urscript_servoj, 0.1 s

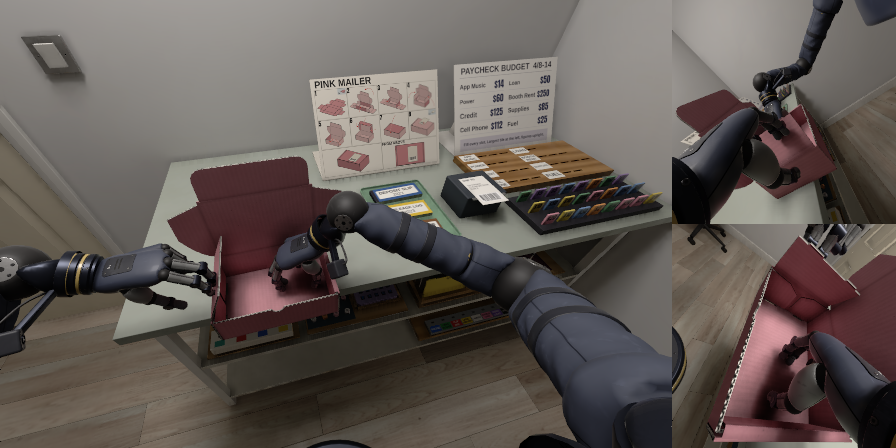R joints 52 28 -60 103 70 -71 -17, 472 -3 818, 1 -1 -100, 19 98 -1, 51, tips 15 13 124, 24 81 125, 6 78 125, -10 40 66, -21 39 60. L joints 20 52 -14 111 115 -72 -58, 423 174 909, 3 -50 -87, -5 86 -50, 52, tips 15 -13 125, 24 -79 125, 6 -81 125, -10 -40 66, -22 -39 59. Torso joints 614. Base. Head -12 45. Camera 127 -17 1329, 70 -14 -70, -20 -98 0
servoj([0.9134, 0.4889, -1.0483, 1.8040, 1.2151, -1.2313, -0.3042]) # right
rq_move(119) # right
set_thumb([0.015, 0.013, 0.124]) # right
set_index([0.024, 0.081, 0.125]) # right
set_middle([0.006, 0.078, 0.125]) # right
set_ring([-0.010, 0.040, 0.066]) # right
set_little([-0.021, 0.039, 0.060]) # right
servoj([0.3443, 0.9047, -0.2456, 1.9425, 2.0067, -1.2631, -1.0115]) # left
rq_move(118) # left
set_thumb([0.015, -0.013, 0.125]) # left
set_index([0.024, -0.079, 0.125]) # left
set_middle([0.006, -0.081, 0.125]) # left
set_ring([-0.010, -0.040, 0.066]) # left
set_little([-0.022, -0.039, 0.059]) # left
set_torso([0.614])
set_base([0.000, 0.000, 0.0000])
set_head([-0.2013, 0.7786])

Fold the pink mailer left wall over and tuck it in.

servoj([0.9098, 0.4738, -1.0819, 1.7720, 1.1899, -1.2506, -0.3043]) # right
rq_move(104) # right
set_index([0.026, 0.093, 0.126]) # right
set_middle([0.005, 0.076, 0.125]) # right
set_ring([-0.010, 0.040, 0.065]) # right
servoj([0.3823, 0.8638, -0.3226, 1.9601, 1.9099, -1.2272, -0.9582]) # left
rq_move(115) # left
set_thumb([0.015, -0.013, 0.124]) # left
set_index([0.024, -0.080, 0.125]) # left
set_middle([0.006, -0.082, 0.125]) # left
set_little([-0.021, -0.039, 0.059]) # left
set_torso([0.613])
set_base([0.000, 0.000, -0.0001])
